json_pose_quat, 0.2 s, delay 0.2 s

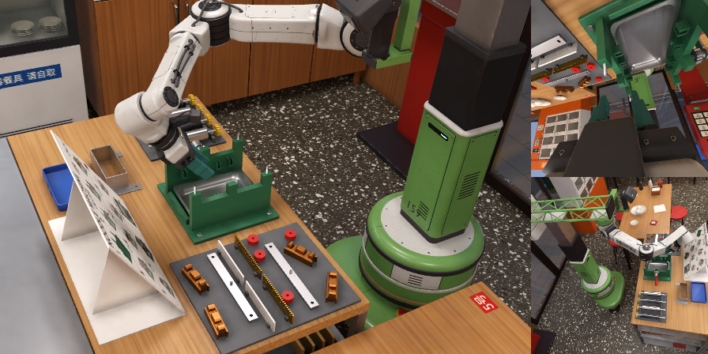R 763 33 1009, -65 12 -75, -17 -99 -1, 40. Base. Camera 1268 1172 1953, -40 -68 -61, -88 47 6
{"arm": {"position": [0.763, 0.033, 1.009], "rotation": [0.034, -0.931, 0.079, 0.353], "gripper": 0.040}, "base": [0.000, 0.000, 0.000]}

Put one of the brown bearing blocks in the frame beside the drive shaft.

{"arm": {"position": [0.803, 0.143, 1.006], "rotation": [-0.047, -0.948, -0.226, 0.218]}}
